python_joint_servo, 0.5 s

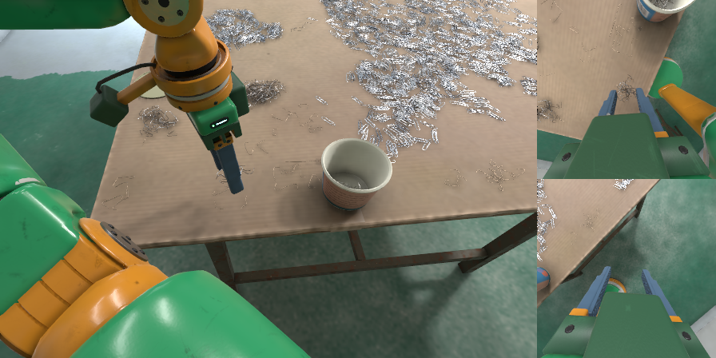R joints 124 37 -91 80 -78 104 -132, 424 -181 154, 27 -2 -96, -8 -100 0, 57. L joints 9 122 12 131 128 -80 18, 257 239 69, 8 -4 -100, -37 -93 1, 35. Torso joints 579. Camera 108 47 379, 46 37 -81, 63 -77 0
right.servo_j([2.172, 0.651, -1.580, 1.397, -1.364, 1.812, -2.299])
right.gripper.move(0.057)
left.servo_j([0.165, 2.137, 0.217, 2.279, 2.227, -1.397, 0.320])
left.gripper.move(0.035)
torso.move(0.579)

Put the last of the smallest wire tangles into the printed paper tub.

right.servo_j([2.172, 0.651, -1.580, 1.396, -1.364, 1.812, -2.299])
left.servo_j([-0.161, 2.334, 0.572, 2.057, 2.369, -1.202, 0.099])
left.gripper.move(0.033)
